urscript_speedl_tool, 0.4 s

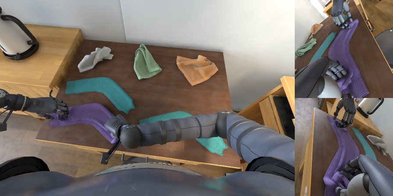R -139 638 165, -2 100 2, -74 -3 67, 27, tips 15 24 124, 21 67 126, 4 67 125, -13 67 122, -28 69 109. L -418 637 241, 2 100 0, -98 2 -19, 45, tips 15 -17 125, 21 -77 125, 4 -77 125, -13 -78 121, -28 -79 109. Base. Head 0 62. Camera 1456, 0 88 47, 100 0 0

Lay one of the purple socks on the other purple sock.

speedl(in_tool([-0.001, 0.015, -0.001, 0.00, 0.00, 0.00]), a=5) # right
rq_move(219) # right
set_thumb([-0.001, 0.012, 0.000]) # right
set_index([0.000, -0.013, 0.001]) # right
set_middle([0.000, -0.016, 0.000]) # right
set_ring([0.000, -0.016, 0.000]) # right
set_little([-0.001, -0.016, 0.000]) # right
speedl(in_tool([0.000, 0.000, 0.000, 0.00, 0.00, 0.00]), a=5) # left
rq_move(136) # left
set_thumb([0.000, 0.000, 0.000]) # left
set_index([0.000, 0.000, 0.000]) # left
set_middle([0.000, 0.000, 0.000]) # left
set_ring([0.000, 0.000, 0.000]) # left
set_little([0.000, 0.000, 0.000]) # left
set_base([0.000, 0.000, 0.000])
set_head([0.00, 0.00])
